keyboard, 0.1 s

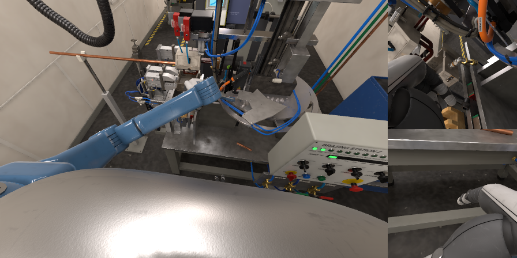R 92 1076 238, -37 91 20, 63 8 77, 136, tips 86 -28 159, 33 175 164, 6 212 151, -14 54 83, -30 53 77. L 13 596 580, -20 97 14, 6 16 -99, 30, tips 21 -30 177, 22 -102 178, 9 -62 105, -14 -57 94, -30 -55 85. Camera 1601, 0 82 57, 100 0 0

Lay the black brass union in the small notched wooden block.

L> a1 f2 w4 e2 j2 x5 thumb 0 -3 0 index 0 2 0 little 0 -1 0
